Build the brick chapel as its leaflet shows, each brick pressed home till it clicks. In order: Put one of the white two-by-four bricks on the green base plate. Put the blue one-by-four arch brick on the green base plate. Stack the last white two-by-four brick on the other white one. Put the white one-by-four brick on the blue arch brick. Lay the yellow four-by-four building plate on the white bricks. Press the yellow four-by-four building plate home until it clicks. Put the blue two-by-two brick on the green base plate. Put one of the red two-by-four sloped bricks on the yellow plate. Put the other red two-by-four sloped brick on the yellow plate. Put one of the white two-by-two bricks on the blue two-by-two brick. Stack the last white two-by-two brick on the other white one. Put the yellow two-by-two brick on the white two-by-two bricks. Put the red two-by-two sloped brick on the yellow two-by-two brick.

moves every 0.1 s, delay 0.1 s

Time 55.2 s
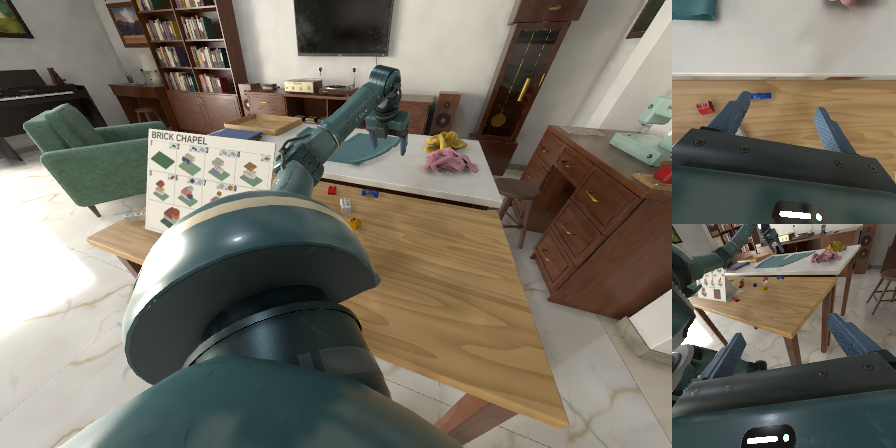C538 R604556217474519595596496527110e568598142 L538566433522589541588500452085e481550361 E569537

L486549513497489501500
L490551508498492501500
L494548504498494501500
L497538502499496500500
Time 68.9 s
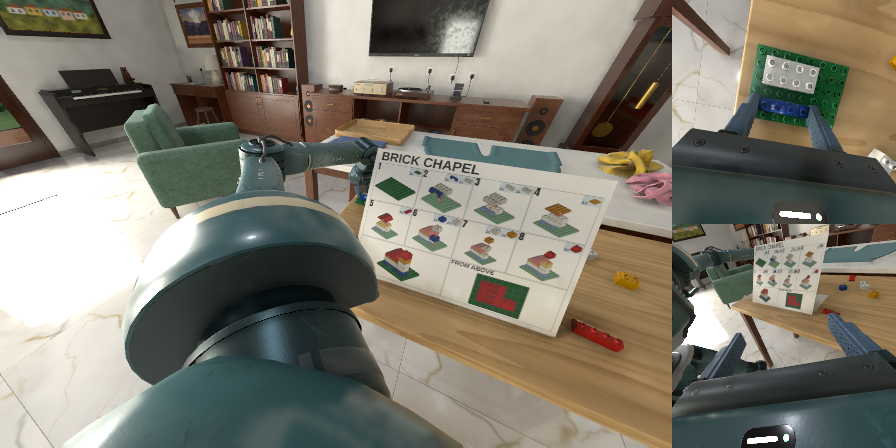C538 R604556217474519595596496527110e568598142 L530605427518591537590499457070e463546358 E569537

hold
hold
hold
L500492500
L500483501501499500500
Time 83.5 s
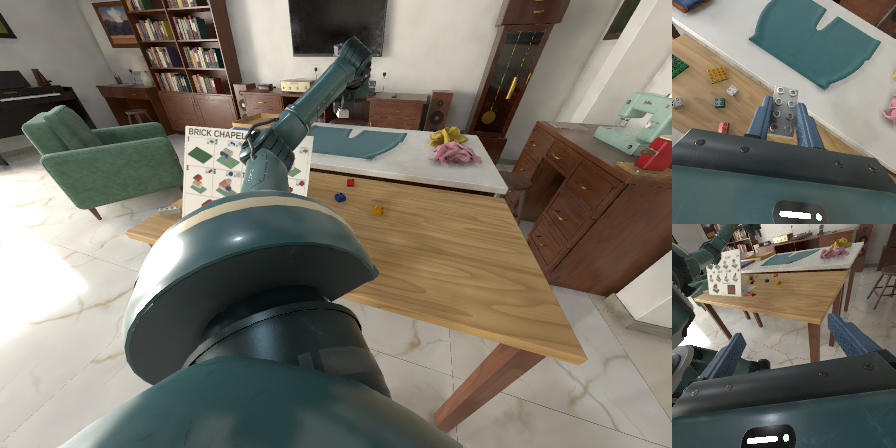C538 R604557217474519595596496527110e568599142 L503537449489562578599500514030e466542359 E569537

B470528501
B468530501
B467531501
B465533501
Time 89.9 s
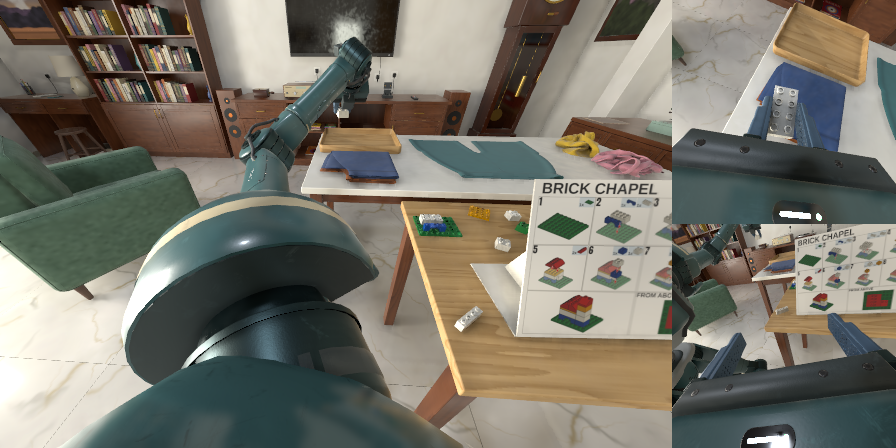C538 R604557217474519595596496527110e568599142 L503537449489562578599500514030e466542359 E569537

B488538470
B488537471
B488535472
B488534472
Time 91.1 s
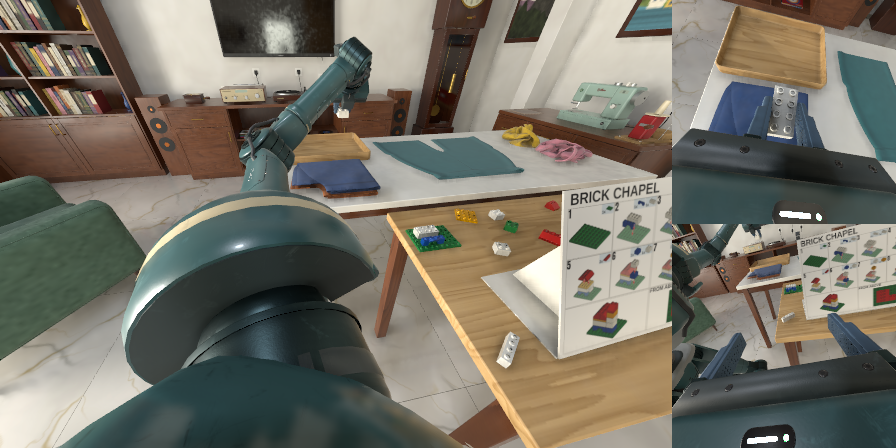C538 R604557217474519595596496527110e568599142 L503537449489562578599500514030e466542359 E569537

B496513489
B497510492
B497507495
B498504497
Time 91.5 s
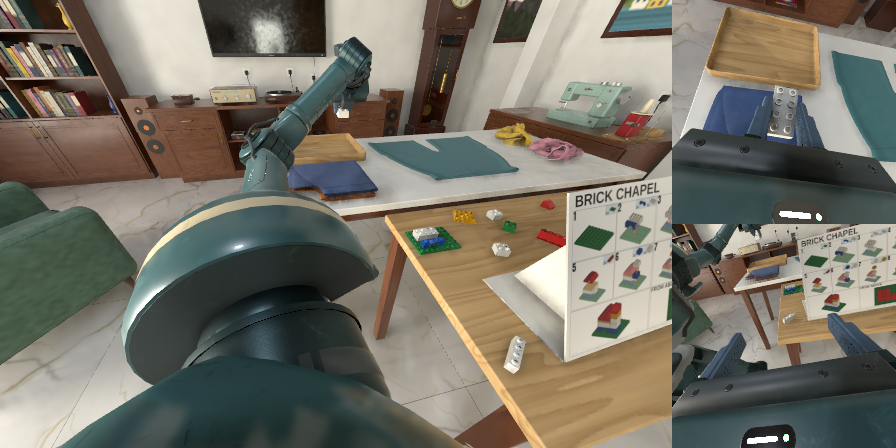C538 R604557217474519595596496527110e568599142 L503537449489562578599500514030e466542359 E569537

hold
hold
hold
hold
hold
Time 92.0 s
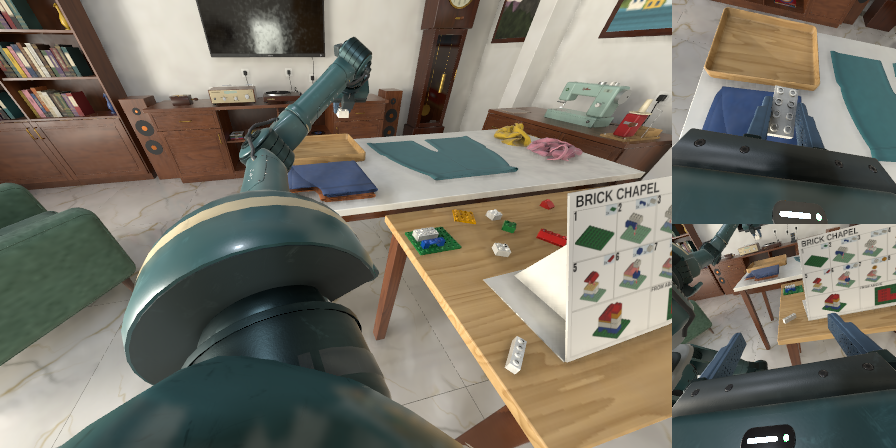C538 R604557217474519595596496527110e568599142 L503537449489562578599500514030e466542359 E569537

L502501499500503500500
L506503496500507500500
L515509487500511500500
L526517479500514499500
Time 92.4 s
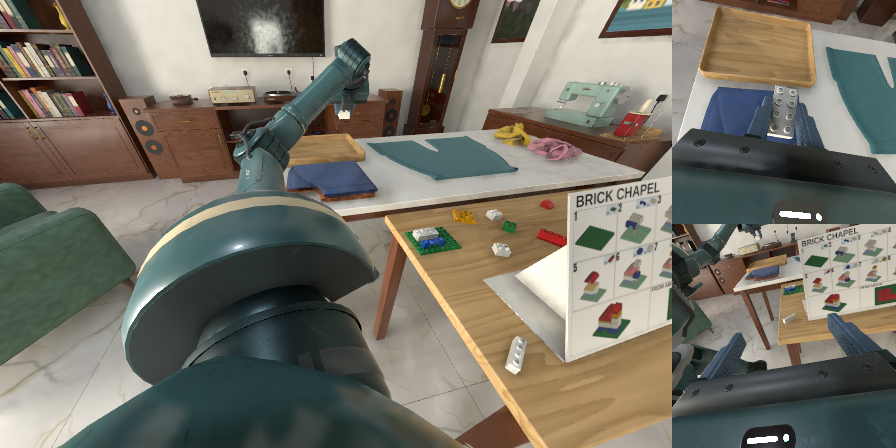C538 R604557217474519595596496527110e568599142 L506539446496561579600500504030e461541357 E569537

L532523473499515499500
L535527470499515499500
L534528470499516499500
L532527471498518500500
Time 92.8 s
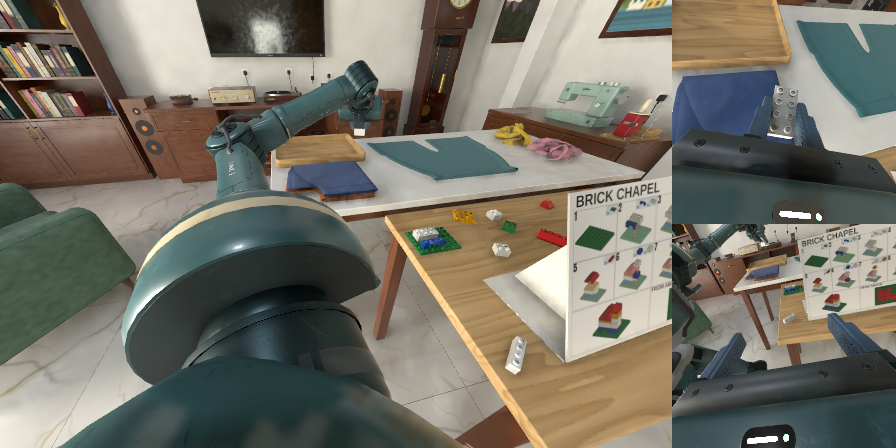C538 R604557217474519595596496527110e568599142 L521550434515561578598499481030e452537354 E569537

L529524473497518500500
L526521476498518500500
L523519479498518500500
L521517480498518500500
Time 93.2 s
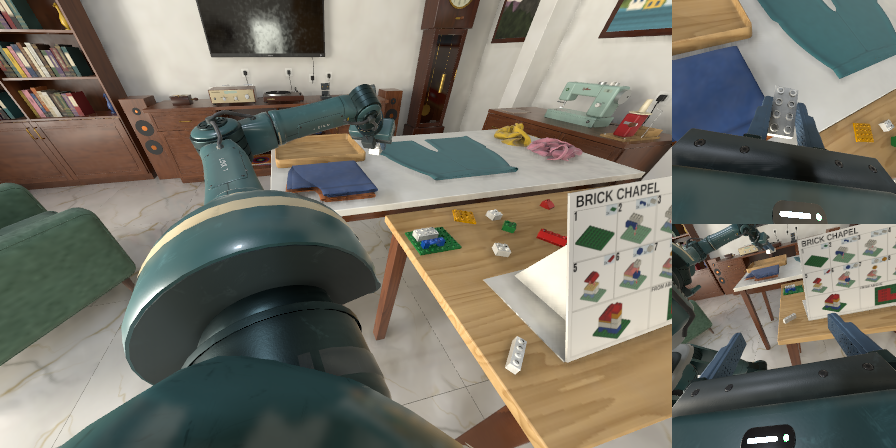C538 R604557217474519595596496527110e568599142 L533559423535563569589499455030e448535352 E569537

L520516480498518500500
L519516480498518500500
L519517478498518501500
L521517476498518501500
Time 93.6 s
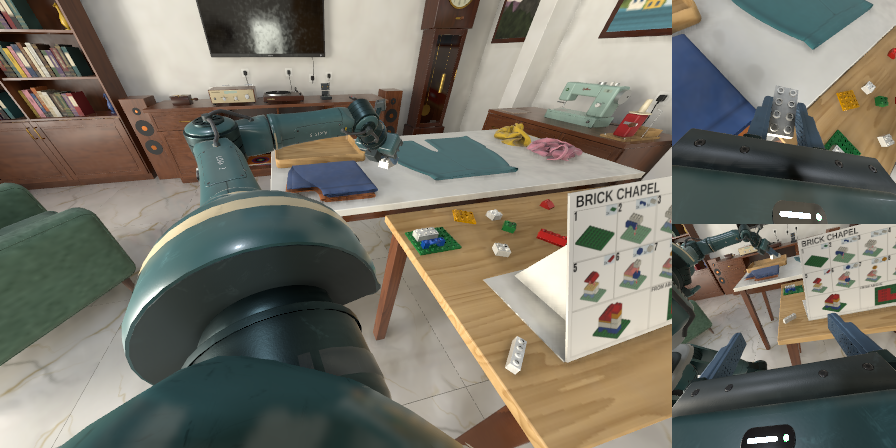C538 R604557217474519595596496527110e568599142 L542567414552565555573498432030e447534351 E569537

L522517473499518500500
L524517470500518500500
L526517465501518500500
L528518462501517499500
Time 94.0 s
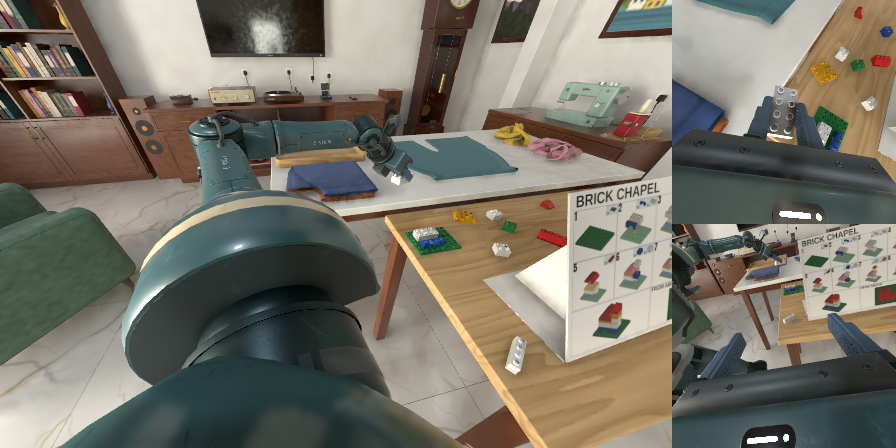C538 R604557217474519595596496527110e568599142 L553574401565566539552499415030e448535352 E569537

L529519459501516498500
L528522459501515498500
L523527465502513498500
L517532473501512498500
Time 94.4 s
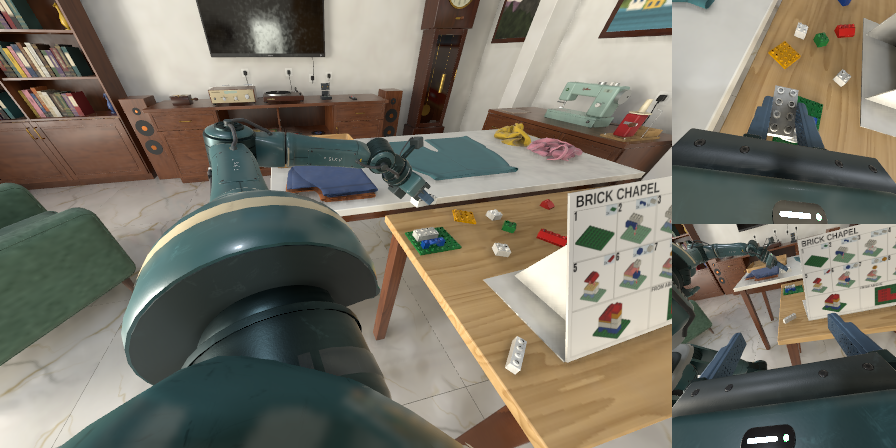C538 R604557217474519595596496527110e568599142 L565584384573563525531500405030e453538354 E569537

L510529484500509499500
L504523493500505499500
L501513498
hold
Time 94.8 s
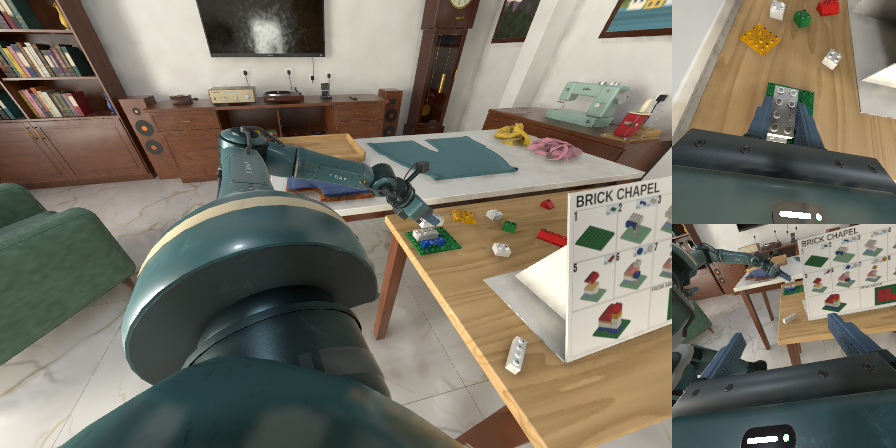C538 R604557217474519595596496527110e568599142 L568594380577562518522500403030e456541356 E569537

hold
L500499500
L500500500
L499503499501500500500
L498507498
L498509498
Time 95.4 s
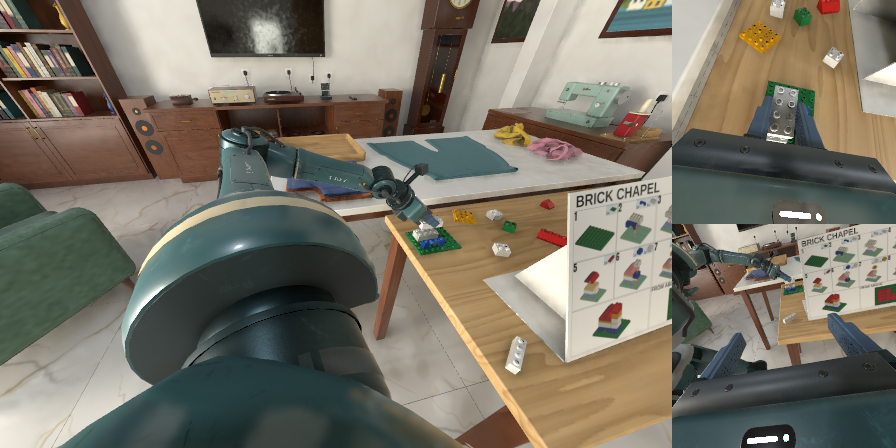C538 R604557217474519595596496527110e568599142 L568595379576562518523501403030e456541356 E569537

L498509499
L499507500
L500505500
L500503500
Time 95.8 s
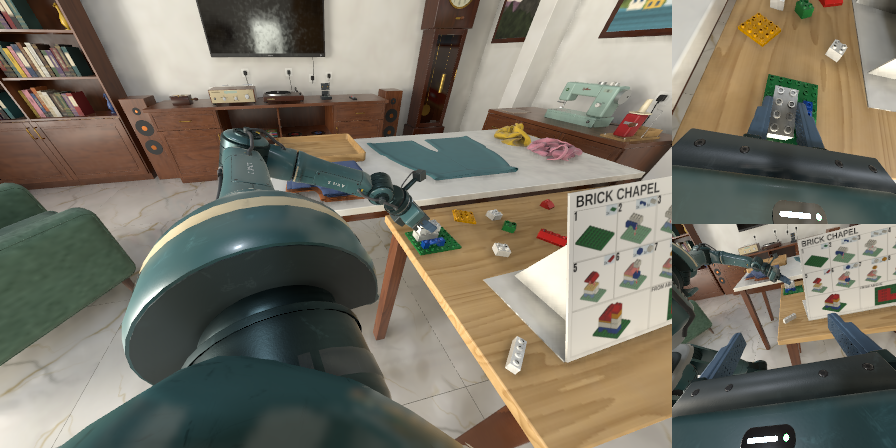C538 R604557217474519595596496527110e568599142 L568599379576562518523501403030e456541356 E569537

L500503500
L500506500500500501500
L500510500500500502500
L500515500499500503500
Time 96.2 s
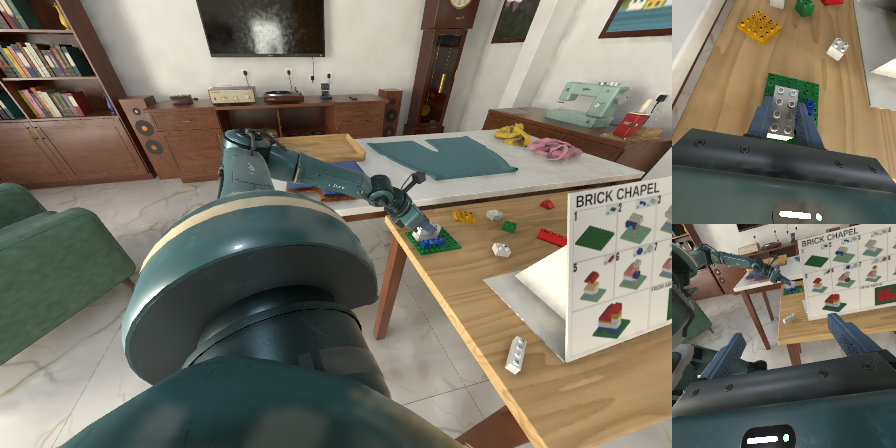C538 R604557217474519595596496527110e568599142 L568600379577562519523501403030e457541356 E569537

L500519500499500504500
L500522500499500505500
L499521500
L499522500
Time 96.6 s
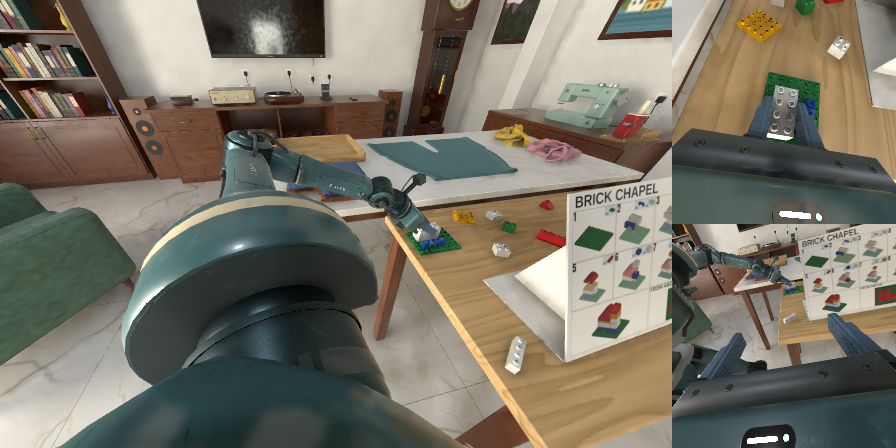C537 R604557217474519595596496527110e568599143 L568601380576562519523502403030e458542357 E569537

L499521500
L499515500499500504500
L499509500499500502500
L499503500499500501500
L499497500499500500500
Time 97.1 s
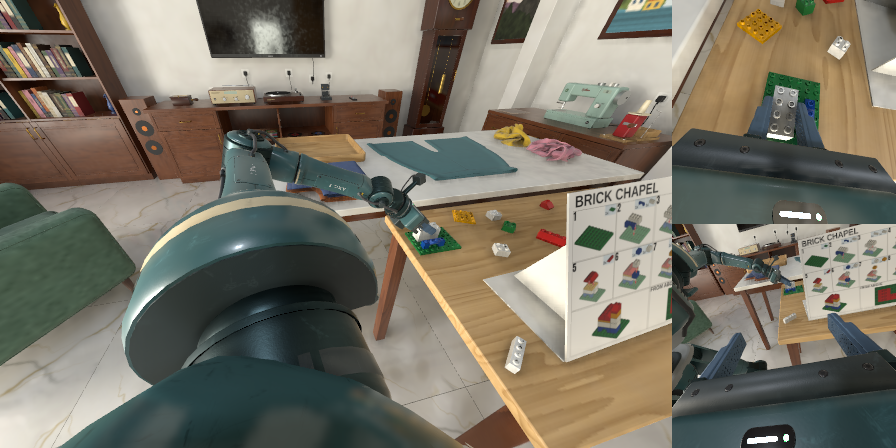C538 R604557217474519595596496527110e568599143 L568600379576562519523502403030e457542356 E569537

L500496500
hold
hold
hold
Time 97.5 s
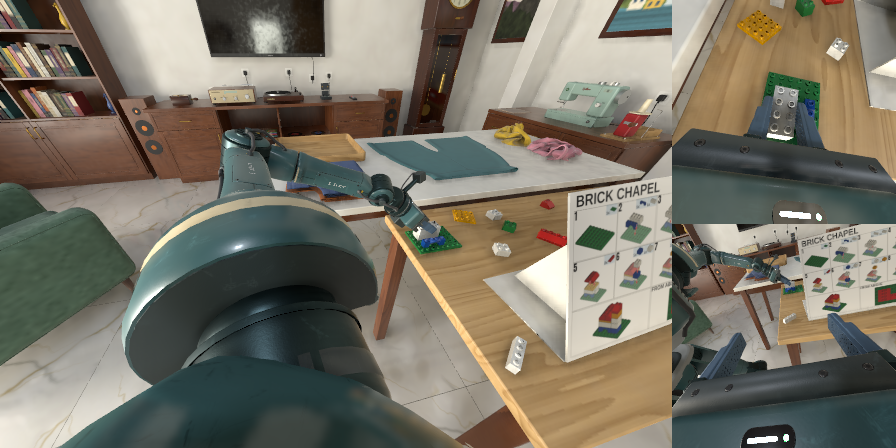C538 R604557217474519595596496527110e568599142 L568599379576562518523501403030e456541356 E569537

L500502500
L500503499500500500515
L500503500
hold
hold
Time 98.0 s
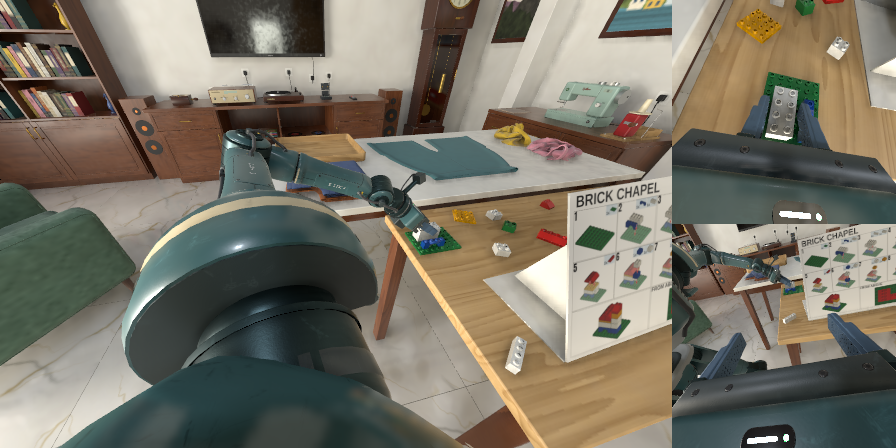C538 R604557217474519595596496527110e568599142 L568600379576562518523501403045e457542356 E569537

hold
hold
L500491500
L500481499501499500492
L500472495501498500500
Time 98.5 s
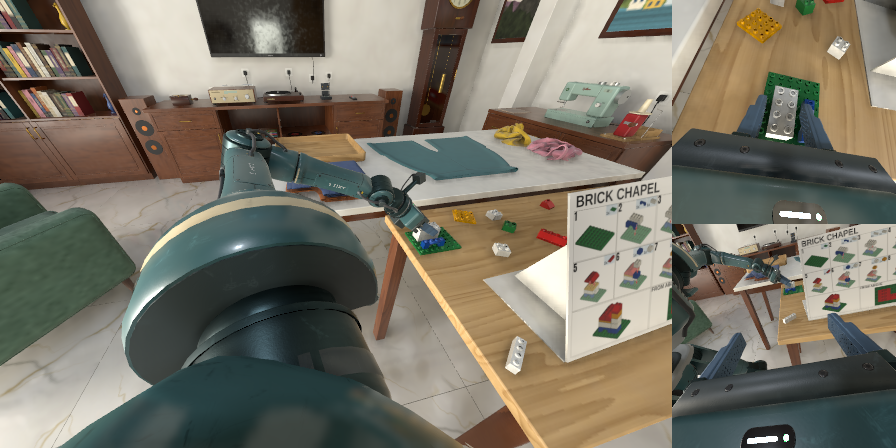C538 R604557217474519595596496527110e568599142 L568598379576562519523501403045e455540355 E569537

L502469489500496500500
L505476476499495500500
L506486464499494500500
L507495456500493501500
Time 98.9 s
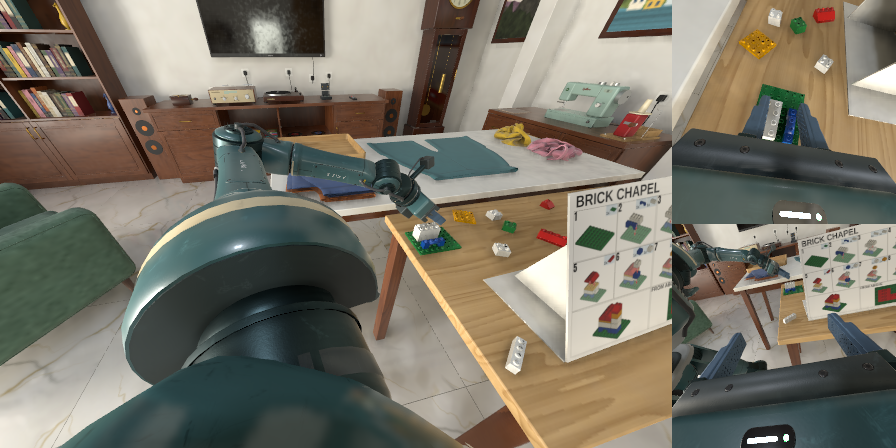C538 R604557217474519595596496527110e568599142 L569587371575562523529501404037e455539355 E569537

L508502453500492501500
L508504451499491500500
L507503452499491501500
L506503452499491502500e544523508
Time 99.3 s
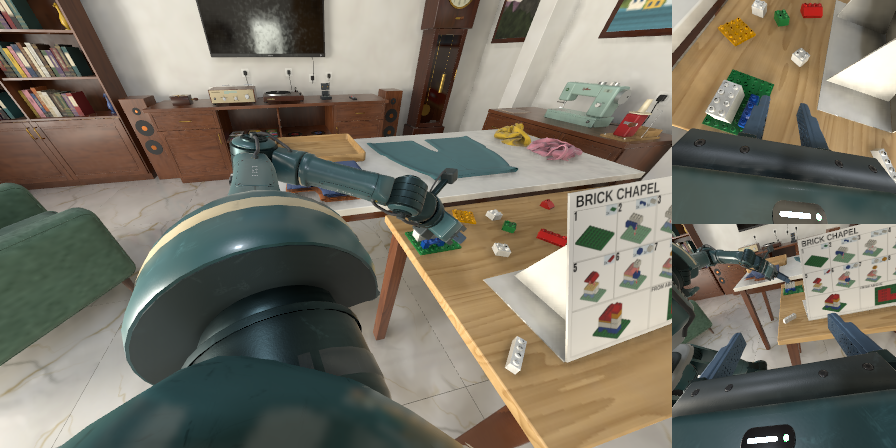C538 R604557217474519595596496527110e568599142 L572587350571563532541501409037e466548359 E569537

L506502452499490502500e553524506
L506502452499490501500
L505503453499490502500
L505502453500489502500
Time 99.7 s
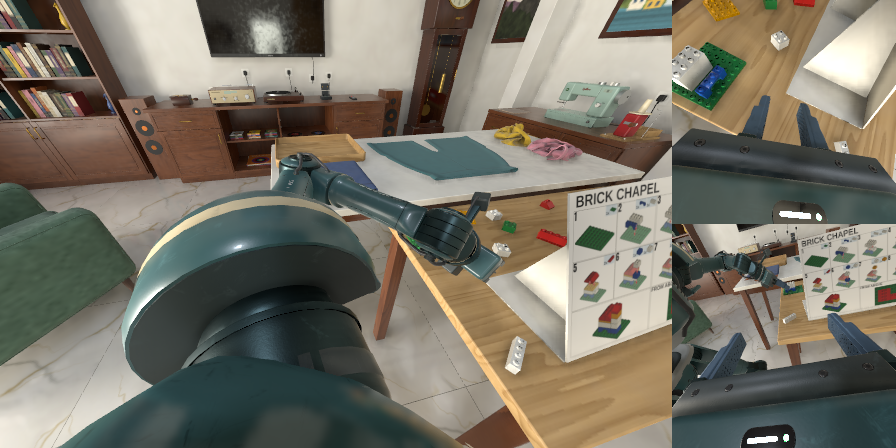C538 R604557217474519595596496527110e568599142 L575588329565564541554500416037e491560359 E569537

L505501452500490501500e574520478
L504501458500492501500e564505477
L503501465500493501500e554491478
L504503466500494500500e553470478
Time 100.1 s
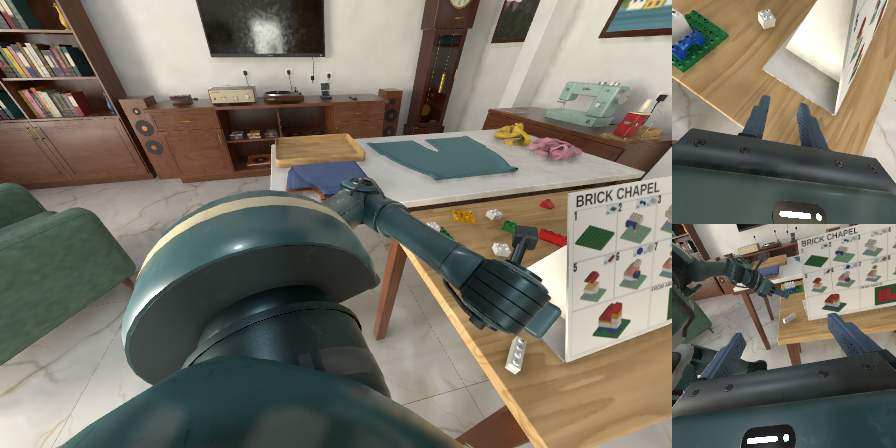C538 R604557217474519595596496527110e568599142 L578588309558565549565500424037e520563349 E569537

L504509465500493500500e554456474
L503515468501492501500e550461466
L501518479500494501500e533475471
L500518490499497500500e515491484
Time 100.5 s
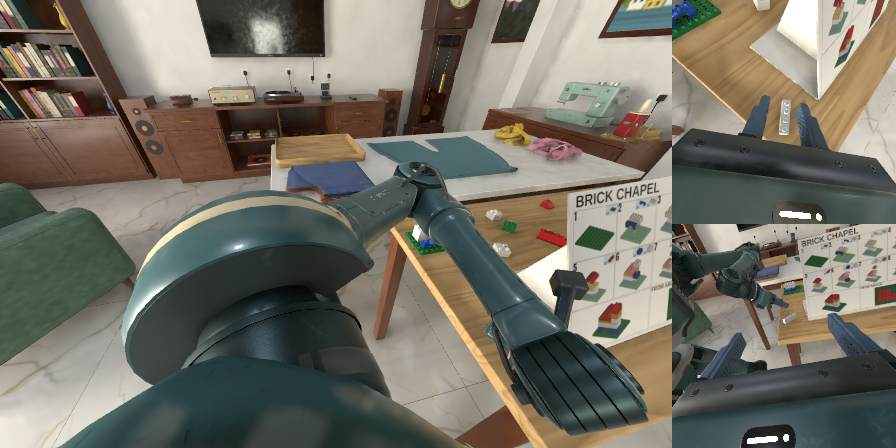C538 R604557217474519595596496527110e568599142 L579593295552565556572501431037e540548337 E569537

L499511497499498500500e506497493
L500504499e502498498
Le499501502
hold
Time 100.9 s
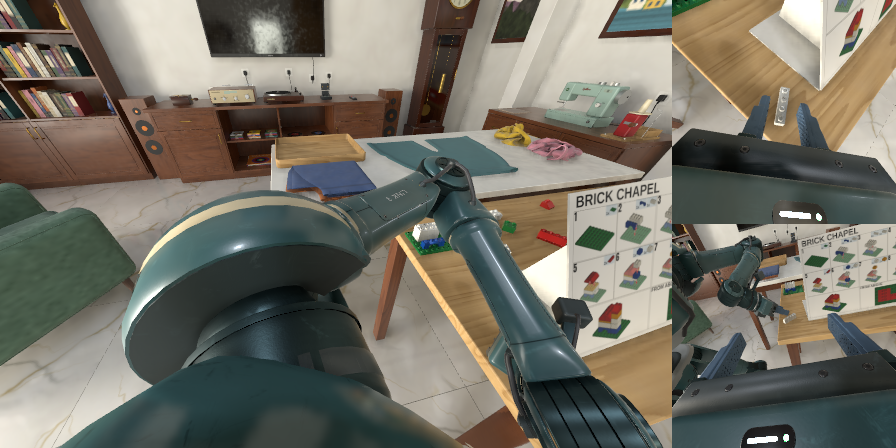C538 R604557217474519595596496527110e568599142 L579597293551565556574500433037e542547335 E569537

hold
L503504503e500493501
L506510507e500489500
L508515508e501490499
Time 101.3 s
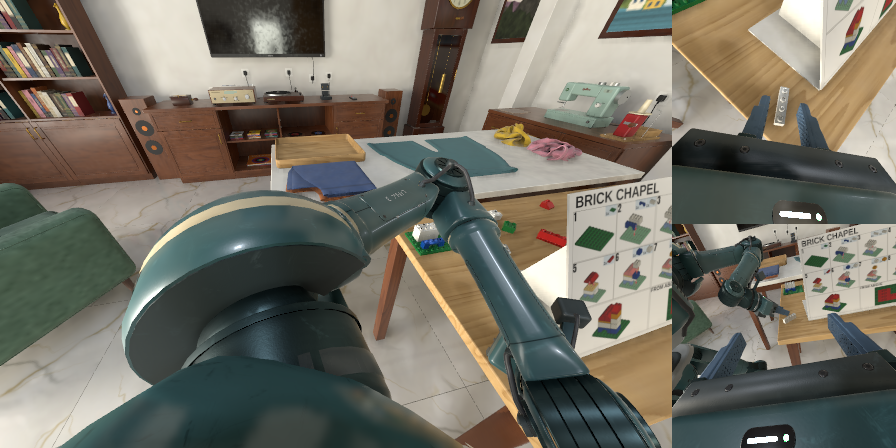C538 R604557217474519595596496527110e568599142 L580598294551565556574500433037e542544335 E569537

L508518508500499500500e502493498
L506518505e505491494
L502515502e506492492
L500509501e503497496
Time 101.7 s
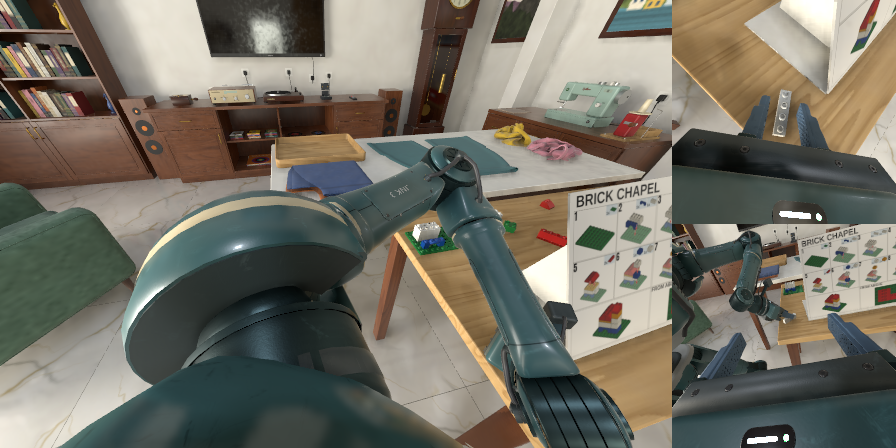C538 R604557217474519595596496527110e568599142 L583606297551565557575500434037e544541333 E569537

Le501499498
hold
L500500499500500500463
hold
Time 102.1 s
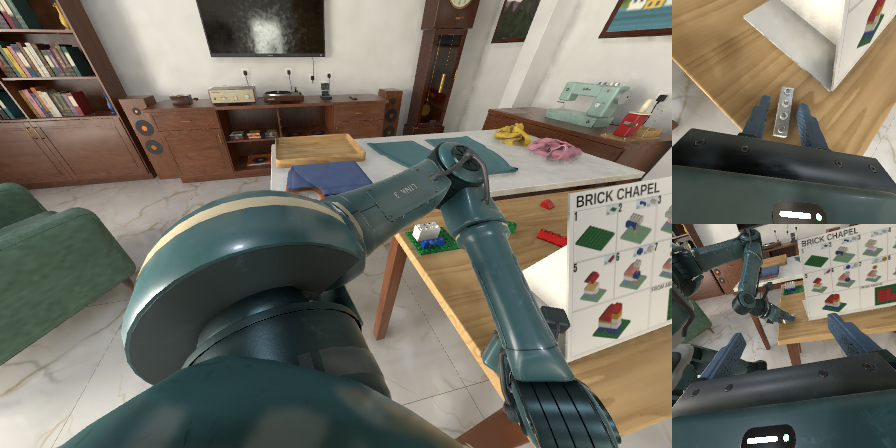C538 R604557217474519595596496527110e568599142 L583607297551565557575500434036e544541333 E569537

L500500500
hold
hold
hold
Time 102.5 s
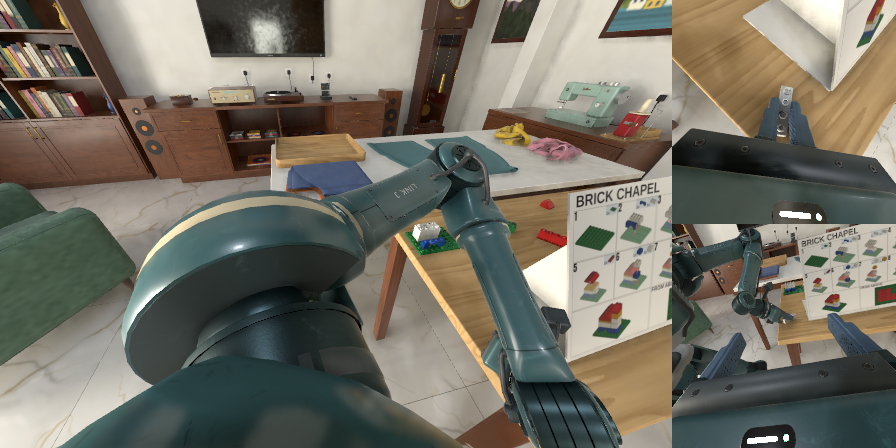C538 R604557217474519595596496527110e568599142 L583607297551565557575500434014e544541333 E569537

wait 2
L500491500
L500480501
L499468504500502501500
L498462509500505501500
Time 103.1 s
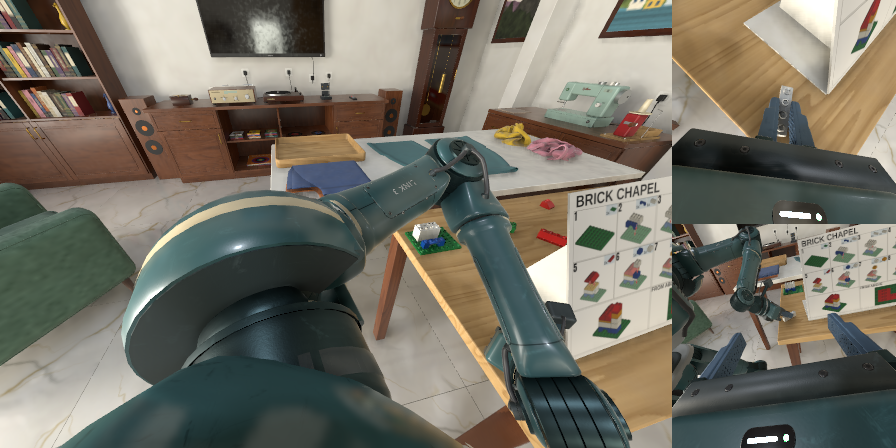C538 R604557217474519595596496527110e568599142 L583601297551565557574500433014e542536335 E569537

L495468521500507500500
L492479532501508500500e457481534
L490489542501510500500e442488538
L490492547500511500500e427496540
